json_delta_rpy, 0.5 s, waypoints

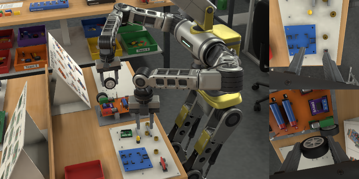R 466 -83 129, 0 0 -100, 100 -9 0, 54. L 436 317 151, 0 0 -100, -94 34 0, 38. Base. Camera 769 1293 948, -25 -81 -53, -95 32 -5

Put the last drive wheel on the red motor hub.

{"right": {"position": {"x": 42.5, "y": 109.7, "z": -12.2}, "rotation": {"roll": 0.2, "pitch": -0.4, "yaw": 0.0}, "grip": 0.40}, "left": {"position": {"x": 0.2, "y": -0.1, "z": -0.1}, "rotation": {"roll": -0.1, "pitch": 0.0, "yaw": 0.0}}}
